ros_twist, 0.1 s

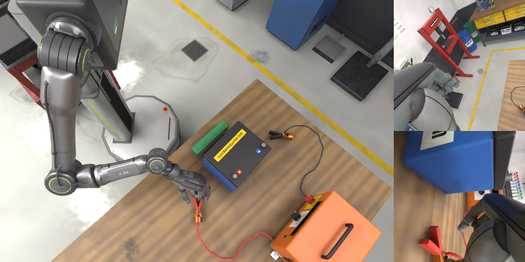R 442 -596 977, 16 -66 -74, 98 16 8, 36, tips 18 19 147, 18 93 149, 8 53 80, -12 49 71, -26 48 64. L 697 -133 1650, 0 0 -100, -100 0 0, 114, tips 18 13 147, 25 -124 148, 5 -124 149, -15 -125 145, -33 -123 122. Camera 437 -710 2006, 0 37 -93, 100 2 0

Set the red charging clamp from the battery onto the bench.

right_twist: {linear: {x: -0.060, y: 0.022, z: 0.173}, angular: {x: 0.00, y: 0.00, z: 0.00}}
right_gripper: {position: 0.049}
right_thumb: {thumb_x: -0.001, thumb_y: -0.035, thumb_z: 0.000}
right_index: {index_x: -0.001, index_y: 0.035, index_z: 0.000}
right_middle: {middle_x: 0.000, middle_y: -0.008, middle_z: 0.022}
right_ring: {ring_x: 0.000, ring_y: 0.000, ring_z: 0.000}
right_little: {little_x: 0.003, little_y: -0.004, little_z: 0.027}
left_twist: {linear: {x: 0.000, y: 0.000, z: 0.000}, angular: {x: 0.00, y: 0.00, z: 0.00}}
left_gripper: {position: 0.114}
left_thumb: {thumb_x: 0.000, thumb_y: 0.000, thumb_z: 0.000}
left_index: {index_x: 0.000, index_y: 0.000, index_z: 0.000}
left_middle: {middle_x: 0.000, middle_y: 0.000, middle_z: 0.000}
left_ring: {ring_x: 0.000, ring_y: 0.000, ring_z: 0.000}
left_little: {little_x: 0.000, little_y: 0.000, little_z: 0.000}
